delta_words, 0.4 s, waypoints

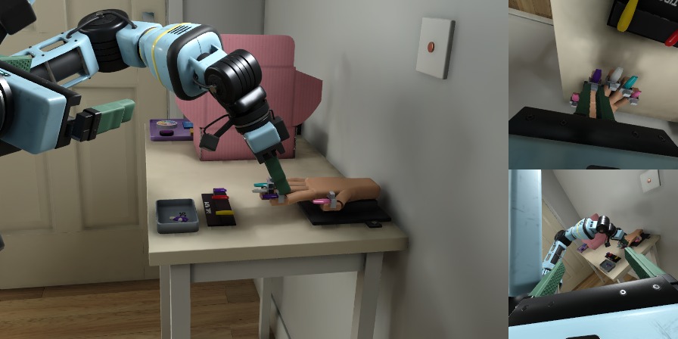R -179 102 535, 26 7 96, 92 29 -27, 110. L 60 326 890, 42 90 8, -19 0 98, 11. Camera 399, 1 32 95, 100 -4 0

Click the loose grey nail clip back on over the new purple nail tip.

R right 0 L up 3 tipaway 0 open 15
